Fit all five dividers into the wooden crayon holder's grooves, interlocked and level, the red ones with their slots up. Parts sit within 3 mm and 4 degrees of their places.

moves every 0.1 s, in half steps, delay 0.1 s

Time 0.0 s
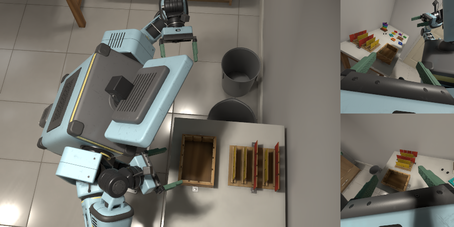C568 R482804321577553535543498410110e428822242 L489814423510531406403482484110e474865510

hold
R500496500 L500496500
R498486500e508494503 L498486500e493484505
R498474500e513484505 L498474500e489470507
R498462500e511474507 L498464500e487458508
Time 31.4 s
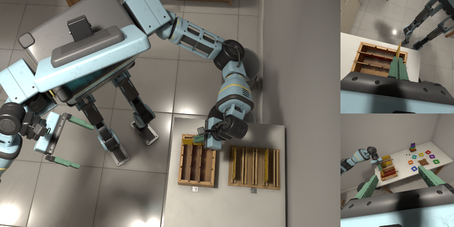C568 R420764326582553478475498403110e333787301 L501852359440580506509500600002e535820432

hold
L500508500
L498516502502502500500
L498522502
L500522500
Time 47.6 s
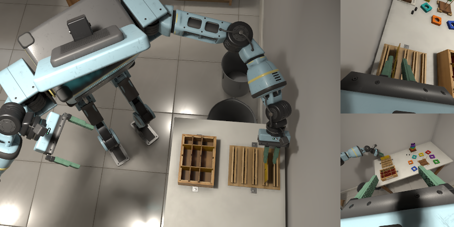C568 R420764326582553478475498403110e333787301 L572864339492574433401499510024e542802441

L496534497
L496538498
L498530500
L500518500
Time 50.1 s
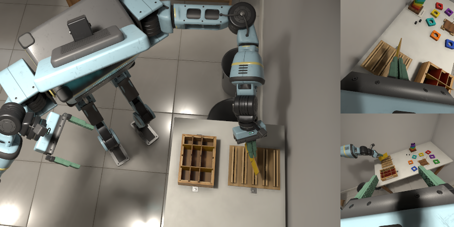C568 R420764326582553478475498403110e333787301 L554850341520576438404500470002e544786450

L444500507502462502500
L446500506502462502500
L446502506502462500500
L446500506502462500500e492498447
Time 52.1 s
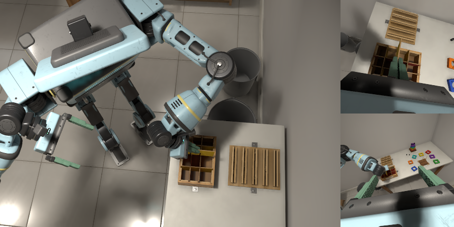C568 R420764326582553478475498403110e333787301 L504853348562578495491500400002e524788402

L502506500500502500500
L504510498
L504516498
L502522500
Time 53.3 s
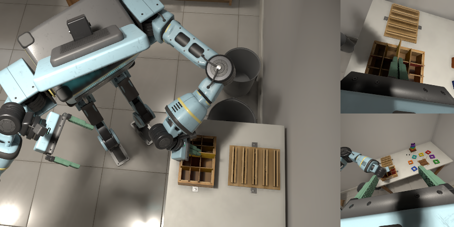C568 R420764326582553477475498403110e333787301 L505860348563577494490500400002e524792401

L496528500499500494500
L498536500499500494500
L498538500
L500534500
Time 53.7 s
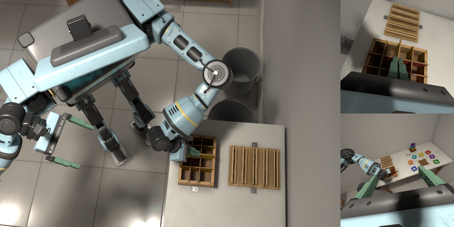C568 R420764326582553477475498403110e333787301 L504866348567574493490500400002e521796399

L500526500e495508495
L500516500
hold
hold
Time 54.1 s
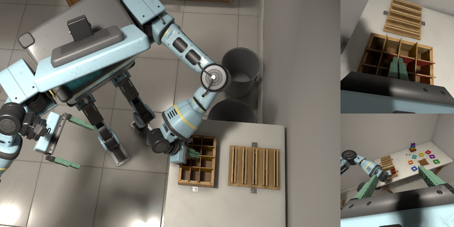C568 R420764326582553478475498403110e333787301 L504871348568573493490500400002e520798397

hold
L500502500500500502522
hold
hold
L502500500500500500500
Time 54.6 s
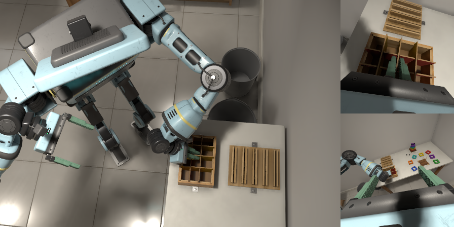C568 R420764326582553478475498403110e333787301 L504872348568573493490500400017e520799398

hold
L500500500
L500486500
L500464500
L500438500
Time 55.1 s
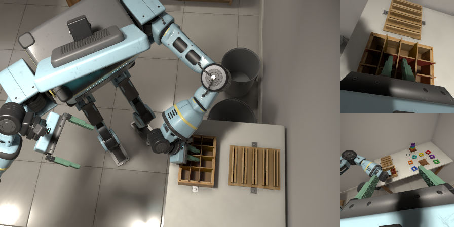C568 R420764326582553478475498403110e333787301 L504871348568573493490500400024e520798398

L498418500
L500410500e507434507
L500412500e498416502
L500426500500500500536e494424503
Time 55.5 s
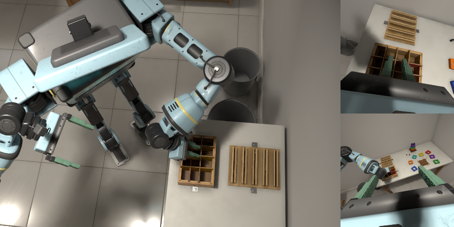C568 R420764326582553478475498403110e333787301 L504854348567573493490500401024e522788399

L500450500e492442503
L502470500e492462501
hold
L500498500
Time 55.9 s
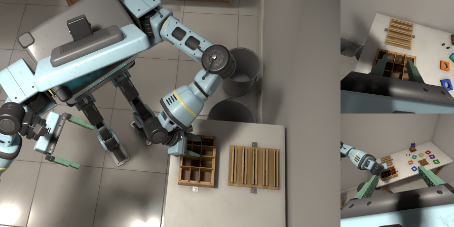C568 R420763326582553478475498403110e333787301 L504842348568573493490500401059e521774400

hold
hold
hold
hold
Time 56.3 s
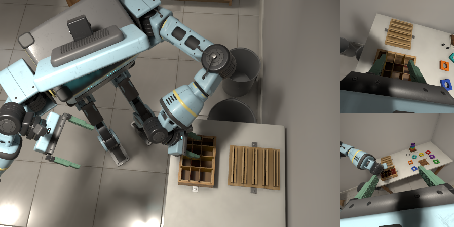C568 R420764326582553477475498403110e333787301 L504842348567573493490500401060e521774400

hold
hold
hold
hold
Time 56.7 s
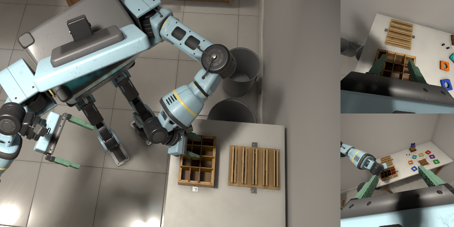C568 R420764326582553478475498403110e333787301 L504842348567573493490500401060e521774400

done
